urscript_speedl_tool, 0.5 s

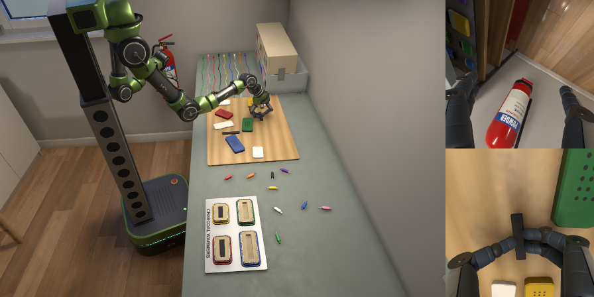R 156 941 1305, 0 100 0, -100 0 -5, 8, tips 0 -13 129, 12 13 130, -12 13 130. L -429 948 1725, 18 88 44, -89 33 -30, 126, tips 0 75 145, 12 -74 147, -12 -74 147. Base. Camera 1813, -4 67 75, 100 6 0

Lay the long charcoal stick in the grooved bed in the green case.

speedl(in_tool([0.001, -0.001, -0.016, 0.00, 0.00, 0.00]), a=5) # right
rq_move(255) # right
set_thumb([0.000, 0.000, 0.000]) # right
set_index([0.000, 0.000, 0.000]) # right
set_middle([0.000, 0.000, 0.000]) # right
speedl(in_tool([0.000, 0.000, 0.000, 0.00, 0.00, 0.00]), a=5) # left
rq_move(0) # left
set_thumb([0.000, 0.000, 0.000]) # left
set_index([0.000, 0.000, 0.000]) # left
set_middle([0.000, 0.000, 0.000]) # left
set_base([0.000, 0.000, 0.000])
